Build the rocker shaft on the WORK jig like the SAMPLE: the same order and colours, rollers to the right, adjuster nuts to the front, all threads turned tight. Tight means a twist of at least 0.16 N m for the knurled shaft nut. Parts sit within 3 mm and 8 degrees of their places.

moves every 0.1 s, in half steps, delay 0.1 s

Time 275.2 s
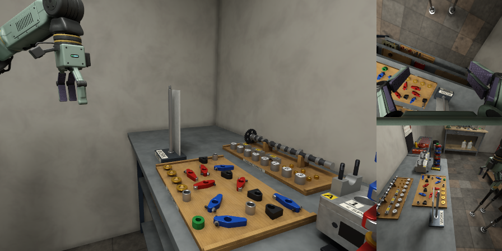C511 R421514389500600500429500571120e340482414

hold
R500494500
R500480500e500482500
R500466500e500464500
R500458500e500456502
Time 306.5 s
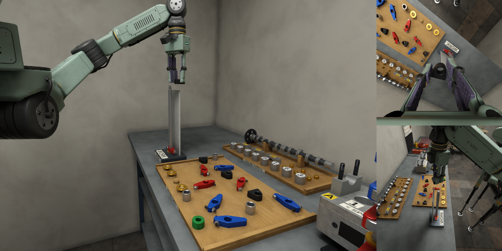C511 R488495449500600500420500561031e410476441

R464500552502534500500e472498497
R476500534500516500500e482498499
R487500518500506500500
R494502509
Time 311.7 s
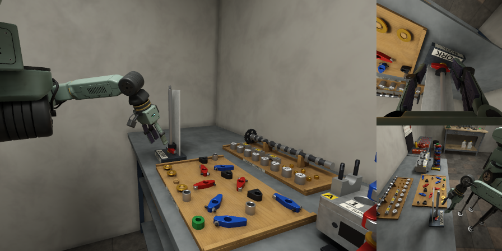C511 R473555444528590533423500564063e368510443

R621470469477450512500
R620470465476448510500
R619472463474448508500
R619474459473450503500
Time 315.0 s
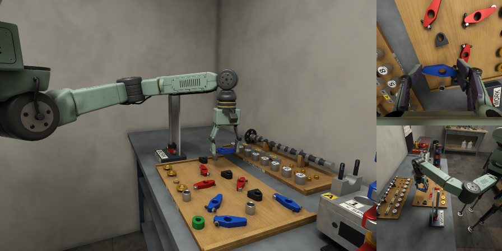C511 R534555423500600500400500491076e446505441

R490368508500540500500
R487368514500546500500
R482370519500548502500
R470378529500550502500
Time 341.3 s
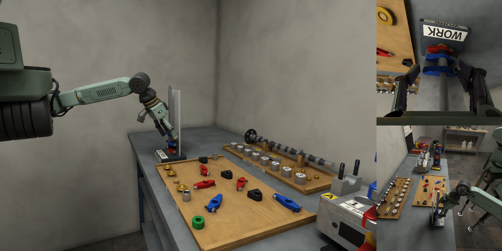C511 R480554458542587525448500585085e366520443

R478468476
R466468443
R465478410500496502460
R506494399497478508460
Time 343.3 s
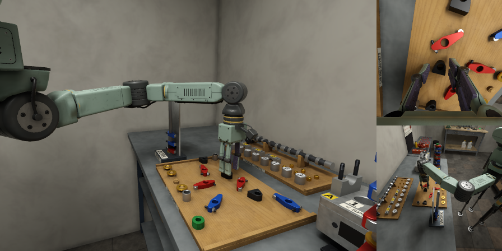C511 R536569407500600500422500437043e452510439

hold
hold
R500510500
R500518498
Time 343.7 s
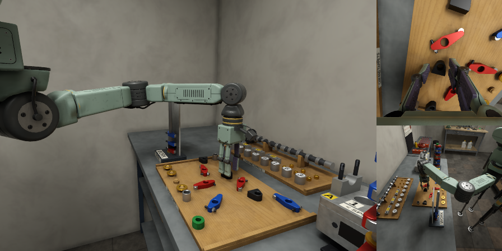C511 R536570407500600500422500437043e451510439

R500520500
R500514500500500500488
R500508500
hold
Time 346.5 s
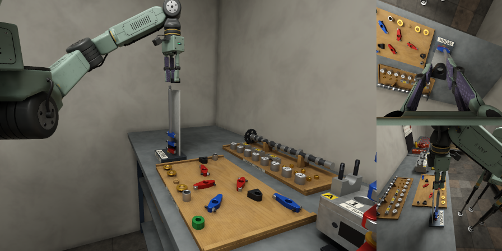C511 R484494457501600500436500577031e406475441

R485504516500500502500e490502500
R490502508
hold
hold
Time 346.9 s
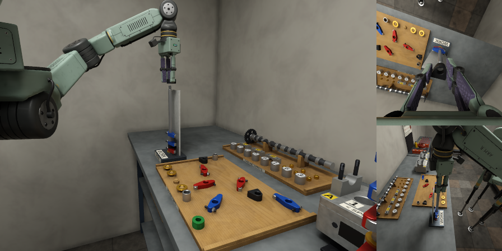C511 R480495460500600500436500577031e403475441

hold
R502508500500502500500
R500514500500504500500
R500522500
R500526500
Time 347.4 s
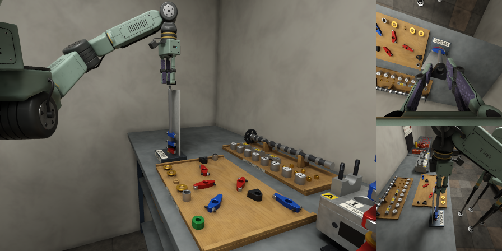C511 R481497460500600500438500578031e402476441

R500528500
R500528500500500498500
R500530500501500496500
R500534500503500494500
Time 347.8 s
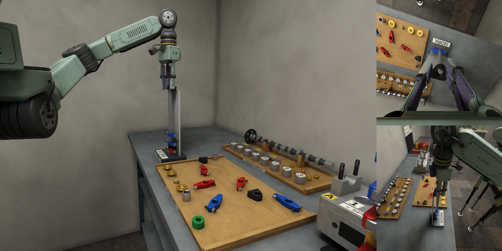C511 R480503460500600500438500578030e400479443

R500542500511500486500
R500552500518500477500
R498546498523500472500
R498542498524500470500
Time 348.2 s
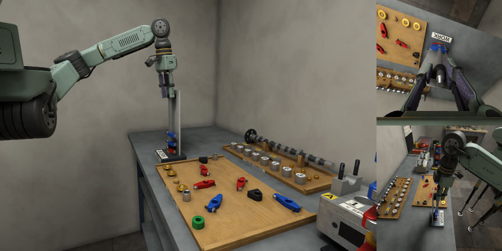C511 R480512459512599510437500578030e391485444

R500544498521500471500
R500546498521500473500
R500552498519500475500
R502560500514502480500
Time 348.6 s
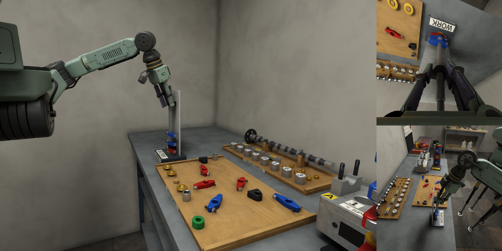C511 R479521459532591526437500578030e376494443

R502570500508502491500
R504576499
R504580501500500500500
R504574501
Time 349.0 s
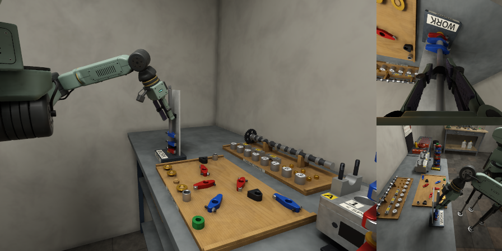C511 R479535459538587531437499578030e369504443

R504560501
R504542501500500500510
R504524501
R502510500
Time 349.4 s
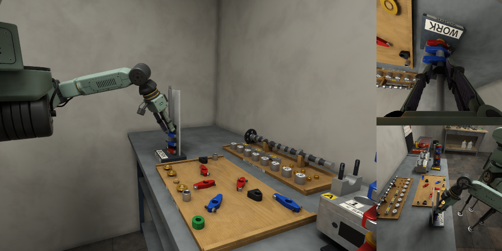C511 R479547459538587531437500578033e367510443

hold
hold
hold
hold
hold
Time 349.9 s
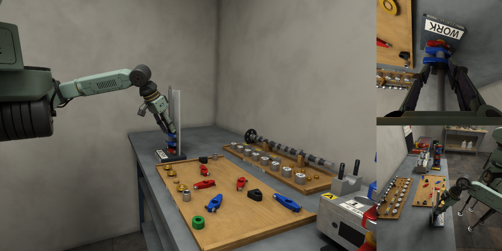C511 R479547459538587531437500578040e367511443

R489486492
R475476483
R451488467
R441504453498500502500
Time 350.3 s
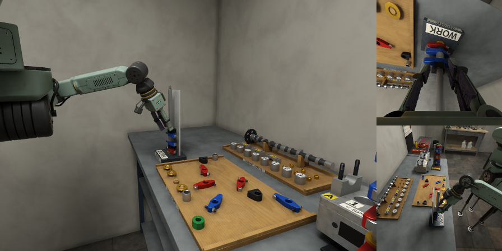C511 R476544456538587531437500578040e365510442

R484478444495500507500
R545440443490500512540
R587420445487502518540
R597426448482496519540
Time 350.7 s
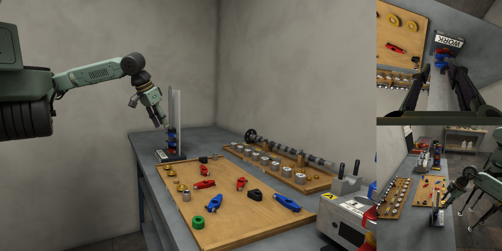C511 R476537445533591527437500578043e365504441

R595446448481462517538
R589474449481428515500
R578496451482406511500e649446495
R562514458484398507500e625486496
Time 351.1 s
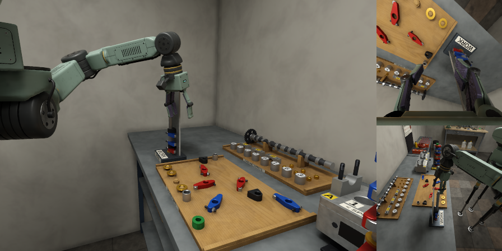C511 R496527434513597521414500551076e398484445

R551528463485394503500e603496492
R547534466486392499500
R540540469487392496500
R535546474487392494500
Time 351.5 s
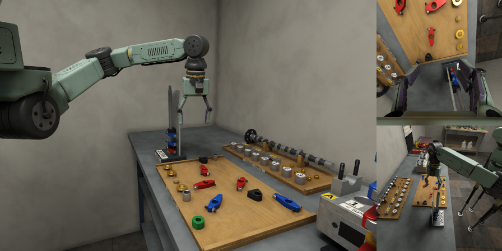C511 R506533426496599513403500477085e420481443

R530554479489392492500e529538509
R526558480492394490500e518542513
R521564484496394491500e506526509
R517568487497394491500
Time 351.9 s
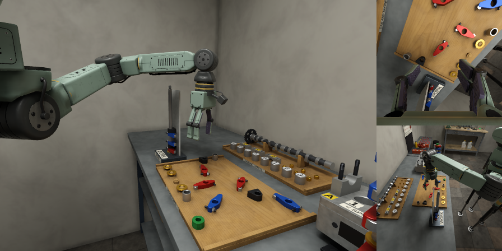C511 R513545421496600502447500415085e428487443

R514578490497398491500
R509582494499410494500
R505576495501442496500
R503568496500470498500
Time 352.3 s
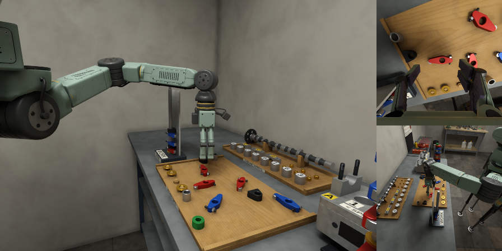C511 R515562419499600500514500401085e429490444

R502550498
R500534500
R500518500
R500508502
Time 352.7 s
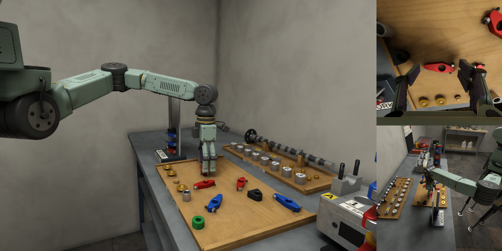C511 R515571419500600500521500402085e430494445

hold
R500502500
hold
hold
R500506500
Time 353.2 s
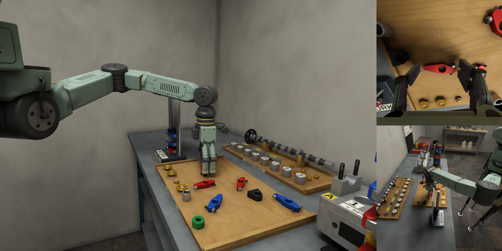C511 R515572419500600500521500402085e430495445

R500514500
R500516500
R500514500500502500492
hold
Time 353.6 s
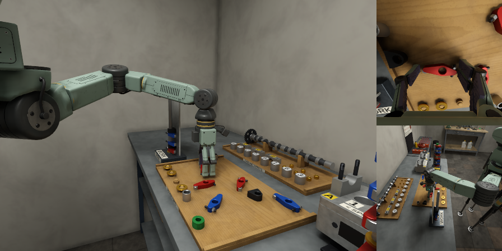C511 R515575419500600500521500402085e431496445

hold
R500500500
R500496500500500500495
R500480500
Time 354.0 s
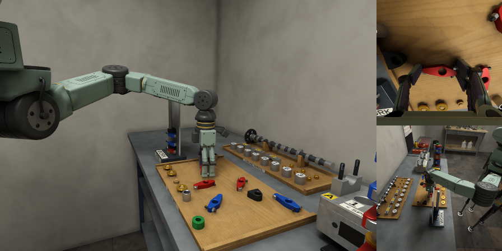C511 R515575419500600500520500402077e431497446

R500456500
R498426502
R493404507500508500500
R488386512500534500500e476472496
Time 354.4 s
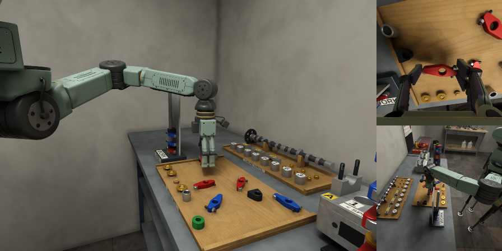C511 R515564419500600500519500402076e429492445

R480376519500562500500e475494504
R473378528500584502500e473498505
R468378533500600502500
R465386536502606502500e474476495
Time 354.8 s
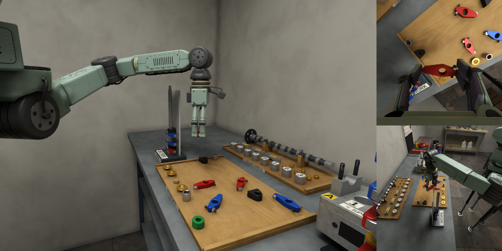C511 R510538424501600500472500404076e423488445

R463392538502608500500e475472493
R461400536500608500500
R457404535500610502500
R447410535502610502500e474488497
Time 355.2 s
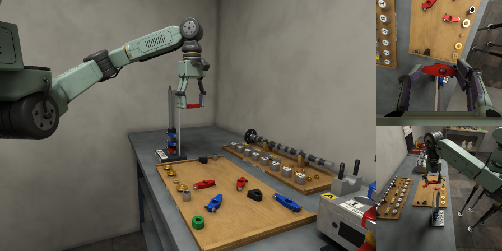C511 R502516431501600500412500453076e418484444

R437416533502608500500e457470490
R420428528500608500500e437470491
R406444526500608502500e421476490
R409470542502602502500e419484489
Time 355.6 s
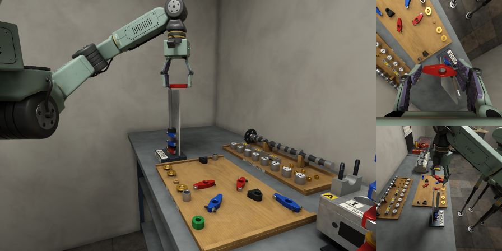C511 R488499438501600500404501529076e409480443

R425490564500594502500e431492489
R468500576500574502500e474496495
R511502575500552500500e518496501
R528502558502532500500e532496502
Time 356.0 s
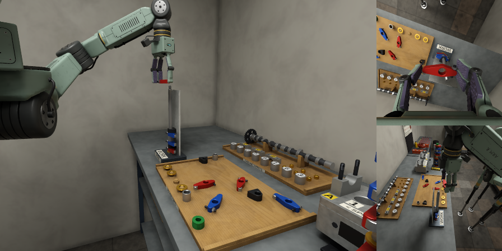C511 R476496451500600499438501578076e396478442

R523502539502516500500e528498501
R515502521
R508502512
hold
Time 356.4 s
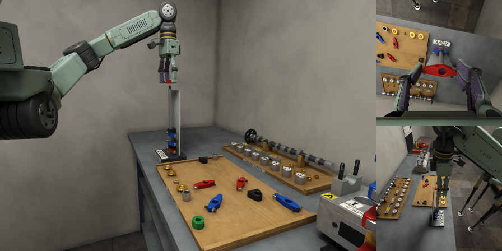C511 R480497459500600500447500585076e402477442

R502500500
hold
R502500500500502500500
R500500500
hold
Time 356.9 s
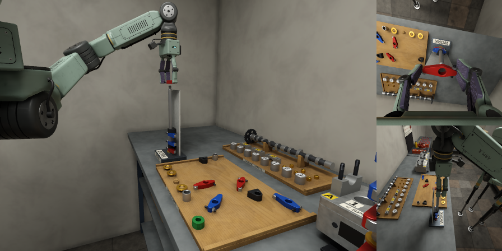C511 R481497459500600500447500585076e402477442

R500500500
R500508500
R500516500
R500524500
R500526500
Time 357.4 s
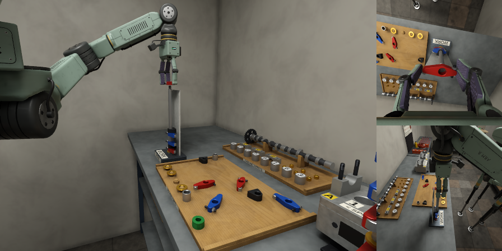C511 R481499459500600500447500585076e402478442

R500528500
R500532500500500498500
R498536500505500493500
R498540500511500484500
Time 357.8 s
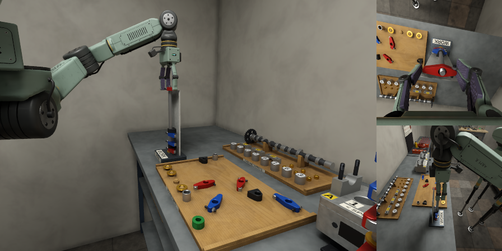C511 R481505459500600500447500585076e400481444

R498540498515500474500
R496540497518500469500
R496542497520500467500
R496542497520500469500
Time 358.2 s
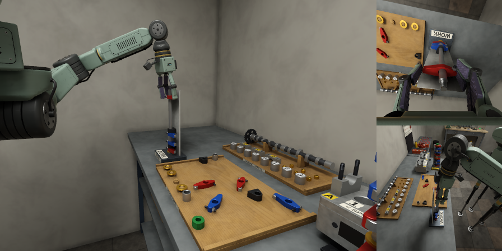C511 R480514459517598511447500585076e387489445

R496546499518500469500
R498552500516500470500
R498562498509500481500
R500574498
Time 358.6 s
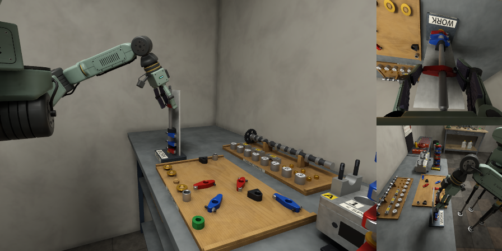C511 R480524458539589524447500585076e372502444

R500580500
R500576500
R500562500
R500546500502500500510
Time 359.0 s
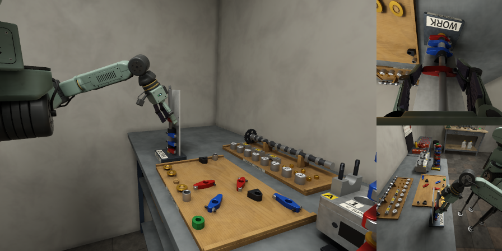C511 R480539458541587525447500585075e368512443

R500524500502500500509
hold
hold
hold
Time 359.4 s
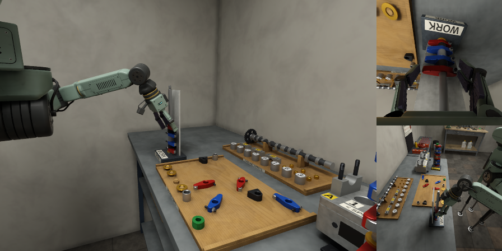C511 R480546458541587526447500585085e367515443

hold
hold
R492482490
R482464476
R475452445
